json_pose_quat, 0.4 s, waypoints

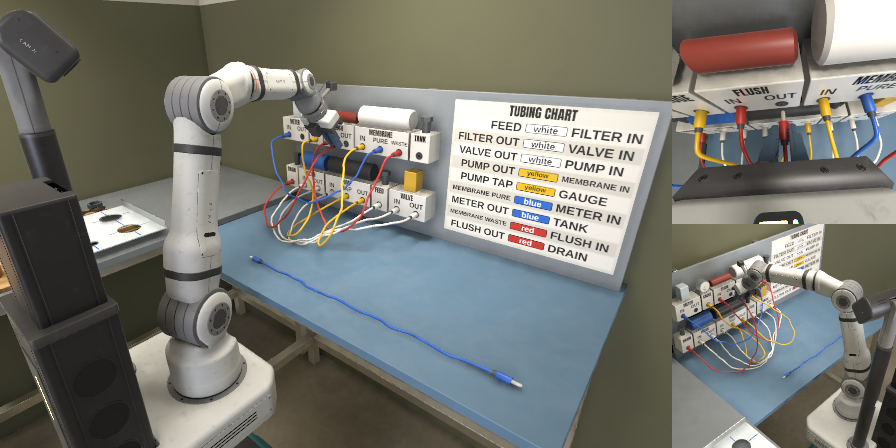R 648 137 264, 61 0 -79, -1 -100 0, 13. Camera -255 -664 531, 68 61 -40, 66 -75 -2
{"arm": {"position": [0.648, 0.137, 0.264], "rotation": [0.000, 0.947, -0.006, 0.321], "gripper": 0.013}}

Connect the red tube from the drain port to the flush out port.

{"arm": {"position": [0.651, 0.136, 0.263], "rotation": [-0.001, 0.947, -0.002, 0.321], "gripper": 0.000}}
